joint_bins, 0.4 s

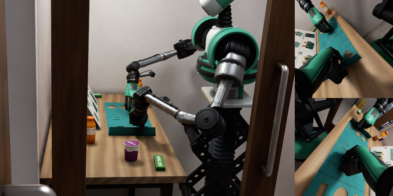R joints 34 65 -52 104 94 -64 -71, 377 -236 19, 2 -9 -100, -7 99 -9, 14, tips 15 32 124, 21 61 126, 4 62 125, -12 62 122, -28 64 109. L joints 22 35 -42 111 59 -74 -40, 357 58 14, -1 8 -100, -8 99 8, 0, tips 18 -38 102, 19 -56 103, 6 -44 66, -10 -40 58, -21 -40 53. Torso joints 298. Base. Camera 466 1771 699, -7 -95 -29, -100 6 6

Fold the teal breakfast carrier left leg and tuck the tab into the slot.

128 128 128 128 128 128 128 69 128 128 128 128 128 128 128 128 128 128 128 128 128 128 128 127 129 130 128 132 130 125 0 129 119 126 130 137 126 128 127 126 127 127 128 128 127 127 128 128 128 128
